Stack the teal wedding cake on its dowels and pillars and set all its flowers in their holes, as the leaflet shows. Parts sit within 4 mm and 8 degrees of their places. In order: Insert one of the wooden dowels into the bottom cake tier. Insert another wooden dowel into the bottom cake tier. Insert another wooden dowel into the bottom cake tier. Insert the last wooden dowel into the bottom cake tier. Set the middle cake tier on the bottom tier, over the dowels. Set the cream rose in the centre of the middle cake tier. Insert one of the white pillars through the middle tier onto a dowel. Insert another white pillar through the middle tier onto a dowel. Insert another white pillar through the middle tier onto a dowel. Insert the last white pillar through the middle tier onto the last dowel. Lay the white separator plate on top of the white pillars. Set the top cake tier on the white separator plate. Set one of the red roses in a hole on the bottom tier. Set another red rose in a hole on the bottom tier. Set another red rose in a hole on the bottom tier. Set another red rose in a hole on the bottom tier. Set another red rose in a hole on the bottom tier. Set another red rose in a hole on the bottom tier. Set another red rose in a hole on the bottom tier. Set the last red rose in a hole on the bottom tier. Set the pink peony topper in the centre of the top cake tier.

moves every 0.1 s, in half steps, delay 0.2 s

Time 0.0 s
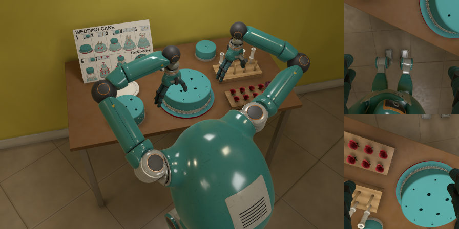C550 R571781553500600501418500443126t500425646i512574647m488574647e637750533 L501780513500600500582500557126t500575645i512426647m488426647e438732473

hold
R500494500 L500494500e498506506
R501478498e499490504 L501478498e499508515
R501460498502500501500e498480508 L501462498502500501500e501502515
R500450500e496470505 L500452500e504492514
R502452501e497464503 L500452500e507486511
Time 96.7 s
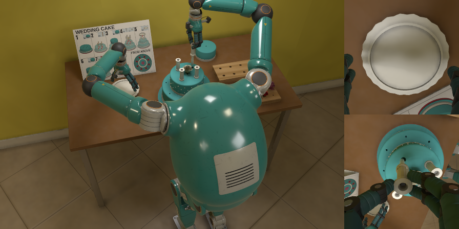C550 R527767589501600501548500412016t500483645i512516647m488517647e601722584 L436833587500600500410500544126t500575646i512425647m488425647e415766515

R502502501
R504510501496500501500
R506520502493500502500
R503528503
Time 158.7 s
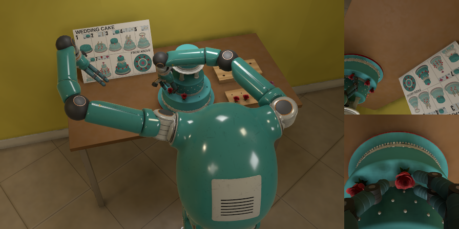C550 R499811557519596520429499570034t500474646i512524647m488525647e562746535 L408773541521594527421500562126t500602626i512399629m488398628e417733455

R597496428499538497500e574464530
R608508445499542497500e584474532
R616518472498544499500
R620524501496546499500
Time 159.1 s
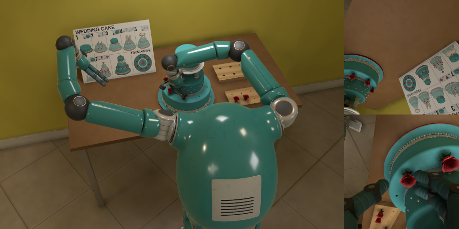C550 R515806541524596516446499584034t500474646i512525647m488525647e574736540 L408773541521594527421500562126t500602626i512399629m488398628e417734455

R620530526496546499500
R617532542498544499500e613508520
R614532550498544499500e610508510
R611532553499544497500e606510503
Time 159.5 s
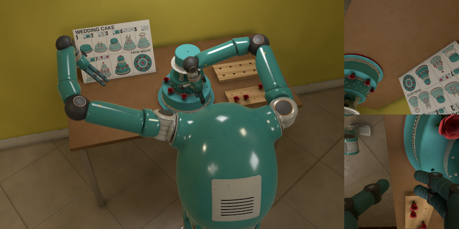C550 R540811540527596507477500597035t500474646i512525647m488525647e596736547 L408773541521594527421500562126t500602626i512399629m488398628e417733455

R609536552499544497500
R610536550501544498500
R604534548499542497500
R590530546499538496500
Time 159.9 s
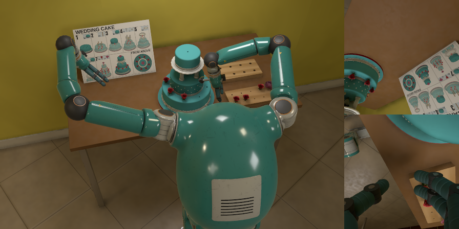C550 R564818550528596497510500599035t500474646i512525647m488525647e620738548 L408773541521594527421500562126t500602626i512399629m488398628e417733455

R564524535501528498500
R539514523501518498500e526504492
R519506512501508498500e508496496
hold
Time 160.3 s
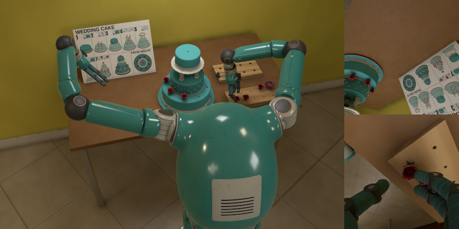C550 R583824559527596489537500593035t500474646i512525647m488525647e635743546 L408773541521594527421500562126t500602626i512399629m488398628e417733455

hold
R498500499500500500500
R500504500
R502518501
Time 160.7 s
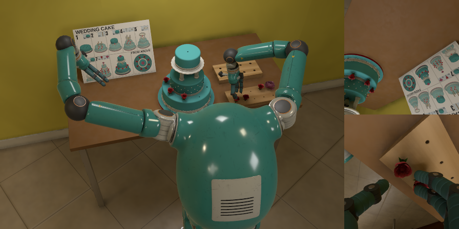C550 R586825561527596488540500591035t500474646i512525647m488525647e636742545 L408773541521594527421500562126t500602626i512399629m488398628e417734455

R502534501t500505500i500495500m500496500
R502544501i500494500m500495500
R501542503t500505500
R500526500t500505500i500494500m500495500
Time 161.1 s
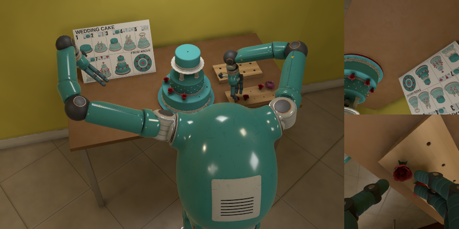C550 R586829561527596488541500591033t500474646i512525647m488525647e636744546 L408773541521594527421500562126t500602626i512399629m488398628e417734455

Rt500501500i500494500m500495500
Rt500502499i500498499m500499499
Rt500506498i500496498m500497499
Rt500510496i500495497m500496498
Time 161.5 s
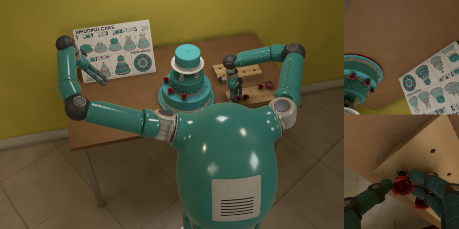C550 R586834561527596488540500591024t500479646i512519647m488520647e635748547 L408773541521594527421500562126t500602626i512399629m488398628e417734455

Ri500494498m500494499
R500498500t500509497i500493498m500494498
R500486500m500493498
R499472502500502500500i500492498
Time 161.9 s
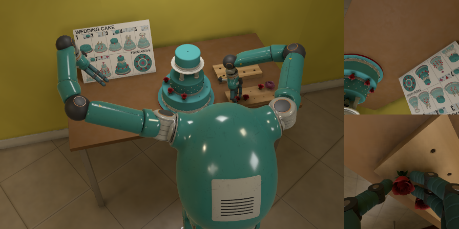C550 R586834561527596488540500591023t500480645i512519647m488520646e635748547 L408773541521594527421500562126t500602626i512399629m488398628e417734455

R497466503500506500500
R492462506500512500500
R486458517500528500500
R479456525498544499500e487482500
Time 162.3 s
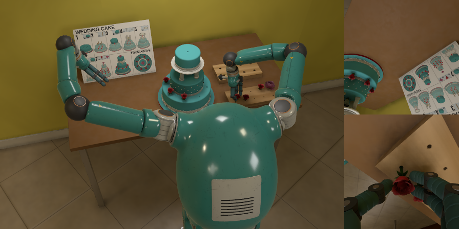C550 R586830561526596488542500591022t500480645i512519647m488519646e636745546 L408773541521594527421500562126t500602626i512399629m488398628e417734455

R471454531498556499500e478484503
R467454536498562499500e475488505
R467456538498562499500e473492506
R464458541499562502500e471488505
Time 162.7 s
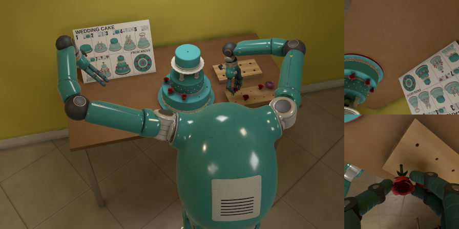C550 R581820566522596480567500574022t500480645i512519647m488519646e633742546 L408773541521594527421500562126t500602626i512399629m488398628e417733455

R459464543500562500500
R455468547500562500500
R452474545500562500500
R451480547500562500500
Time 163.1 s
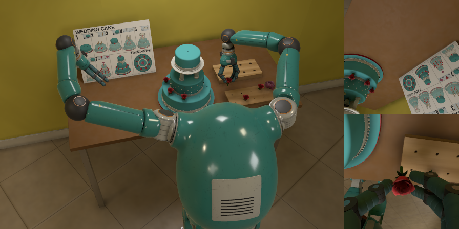C550 R573811574510596472594500535022t500480645i512519647m488519646e626740547 L408773541521594527421500562126t500602626i512399629m488398628e417734455

R450486545500562500500
R450490543499562502500
R449496540497562501500
R448500536498562499500
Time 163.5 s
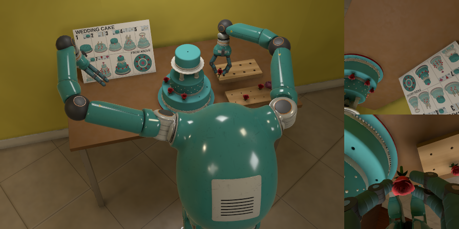C550 R562806584497596471599500488022t500480645i512519647m488519646e617741549 L408773541521594527421500562126t500602626i512399629m488398628e417734455

R447504527500558500500
R450504519500550500500
R463504511500534500500
R477504505500518500500
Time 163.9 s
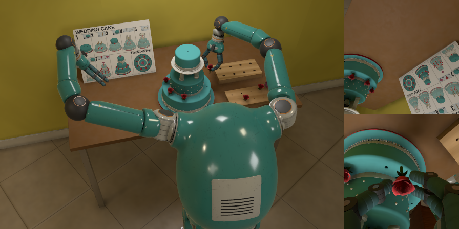C550 R550806592484596475584500446022t500480645i512519647m488519646e608744550 L408773541521594527421500562126t500602626i512399629m488398628e417734455

R487502502502510501500
R491502501500506500500
hold
hold
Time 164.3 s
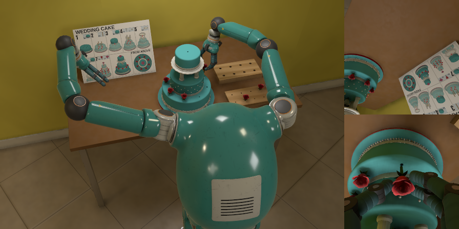C550 R544807594480596479573500431022t500480645i512519647m488519646e605744550 L408773541521594527421500562126t500602626i512399629m488398628e417734455

hold
R499504497497500501500
R497508495496500501500
R496508494494500500500
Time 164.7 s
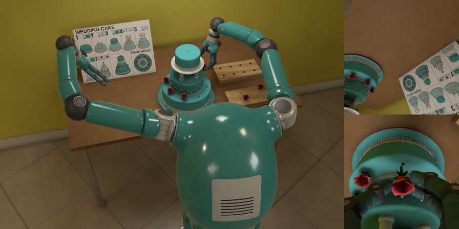C550 R543807594480596479572500431022t500480645i512519647m488519646e604745550 L408773541521594527421500562126t500602626i512399629m488398628e417734455

R496506494494500500500
R497506495
R499504497498500499500
hold
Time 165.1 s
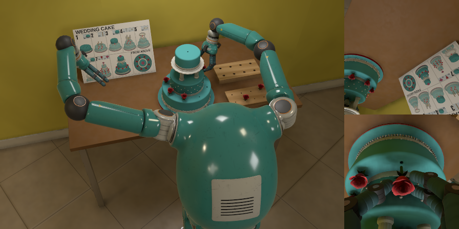C550 R542809592480595475572497431022t500480645i512519647m488519646e603747550 L408773541521594527421500562126t500602626i512399629m488398628e417734455

hold
hold
R500510500501500498500
R500520500
R500530500e497510501
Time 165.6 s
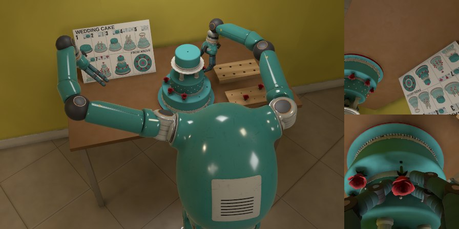C550 R542809592480594474572496431022t500480645i512519647m488519646e602747551 L408773541521594527421500562126t500602626i512399629m488398628e417734455

R500532500e496506501
R500528500e497510501
R500522500
R500514500
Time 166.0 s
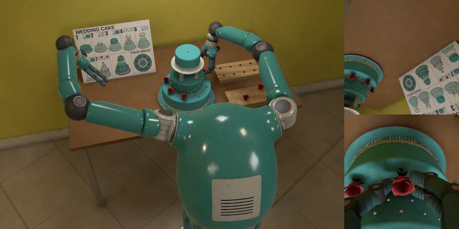C550 R542815592481595474572496431022t500480645i512519647m488519646e602749551 L408773541521594527421500562126t500602626i512399629m488398628e417733455

hold
hold
Rt500504499i500496499m500496499
R500500500t500501500i500499500m500499500
R499498502t500498500i500502500m500502500
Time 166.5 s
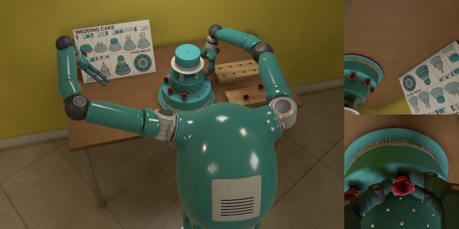C550 R542817592481595474572496431022t500480645i512519647m488519646e602750551 L408773541521594527421500562126t500602626i512399629m488398628e417733455

R501496503t500497500i500503500m500503500
R503488503t500496500i500504500m500504500
R509478505i500504500m500504500
R529470507500508500500i500504500
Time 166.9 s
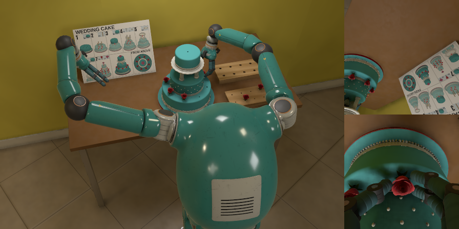C550 R542817592481595474572496431026t500478645i512521647m488521647e601750551 L408773541521594527421500562126t500602626i512399629m488398628e417733455

R553468507500516500500t500498500
R584474502502526501500m500501500
R604484496502532501500
R616496491503538499500
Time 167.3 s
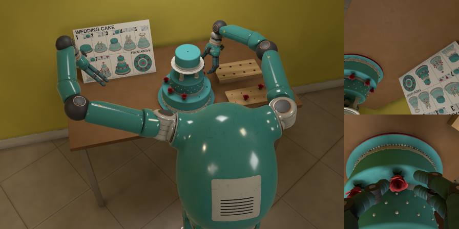C550 R548811594479595476568496427033t500474646i512525647m488525647e608746551 L408773541521594527421500562126t500602626i512399629m488398628e417733455

R617506490501540498500
R614514486500540500500e607480457
R612524484502538501500e598482452
R611530481503538499500e590490449
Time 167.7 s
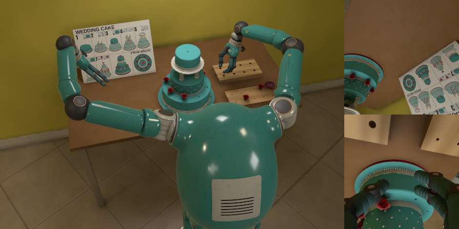C550 R572810592474595484545497411035t500473646i512525647m488525647e634740545 L408773541521594527421500562126t500602626i512399629m488398628e417733455

R612534479501538498500
R613536482501538498500
R611532483501538498500
R602528483501536498500
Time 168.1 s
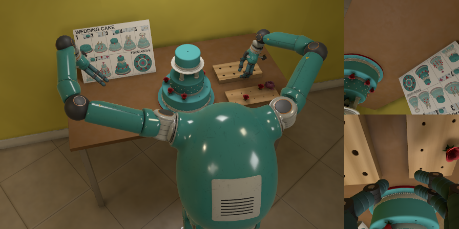C550 R596817589471595494517499402035t500473646i512525647m488525647e655738534 L408773541521594527421500562126t500602626i512399629m488398628e417733455

R591526485501532498500
R564520491501522498500
R539514496500512500500
R518506497500506500500
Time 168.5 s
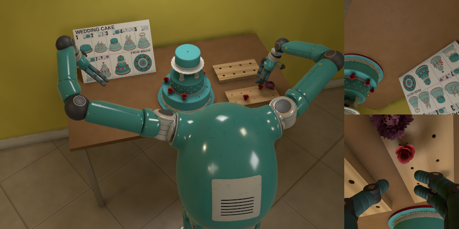C550 R618823585471596503490500400035t500473646i512525647m488525647e668739522 L408773541521594527421500562126t500602626i512399629m488398628e417733455

hold
hold
hold
hold
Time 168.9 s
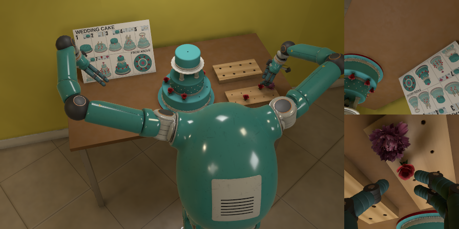C550 R623825585471596505484500401035t500473646i512525647m488525647e671740520 L408773541521594527421500562126t500602626i512399629m488398628e417733455

hold
R496510499
R492520498
R492534498
R492544498t500504500i500495500m500496500
R494540498t500505500i500494500m500495500e492508512
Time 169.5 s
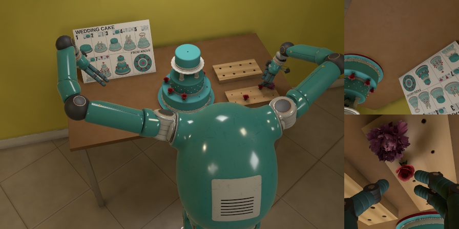C550 R622827584471596505484500401035t500473646i512525647m488525647e670741521 L408773541521594527421500562126t500602626i512399629m488398628e417733455

R498526499t500505500i500494500m500495500e493502508
R500510500t500505500i500494500m500495500
R501504498t500502500i500494500m500495500
Ri500498499m500499499
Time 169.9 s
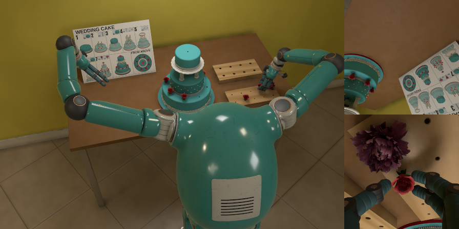C550 R621835584471596504485500401027t500478646i512521647m488521647e669743523 L408773541521594527421500562126t500602626i512399629m488398628e417733455

Rt500505498i500496498m500497499
Rt500509497i500495497m500495498
Rt500510496i500494497m500494498
R500498500t500509497i500493498
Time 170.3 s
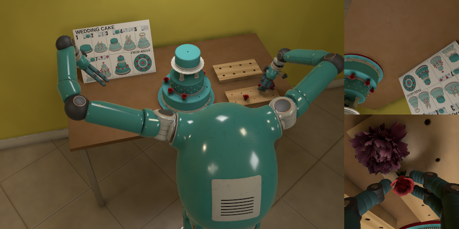C550 R621835584471596504485500401024t500478646i512519647m488520646e669743523 L408773541521594527421500562126t500602626i512399629m488398628e417733455

R500484500
R497466501m500493498
R482446498500498500500
R458432495500496500500
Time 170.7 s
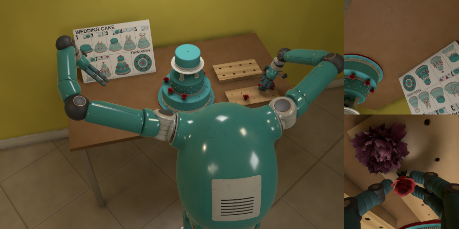C550 R621834584471596504484500401022t500480645i512519646m488520646e669742523 L408773541521594527421500562126t500602626i512399629m488398628e417733455

R424434488500494500500
R394444483500494500500
R378454481499492502500e453468535
R376460481497490501500
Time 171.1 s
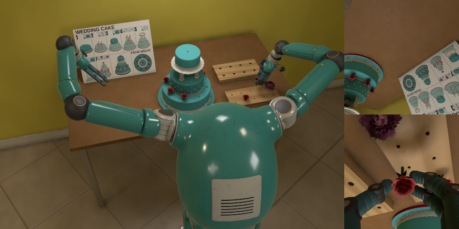C550 R613821583471596504487500401022t500480645i512519647m488519646e668738522 L408773541521594527421500562126t500602626i512399629m488398628e417733455

R374464480497490501500
R373468478499492502500
R373474478499492502500
R375480478499490502500e416478540
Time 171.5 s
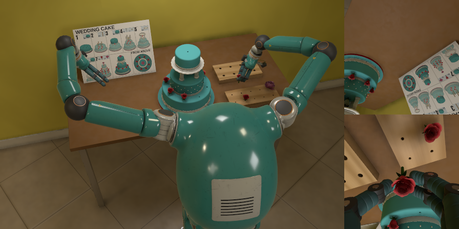C550 R586812578471596502493500400022t500480645i512519647m488519646e656731530 L408773541521594527421500562126t500602626i512399629m488398628e417733455

R380488480499490502500
R394496483500492500500
R426502489
R460504493
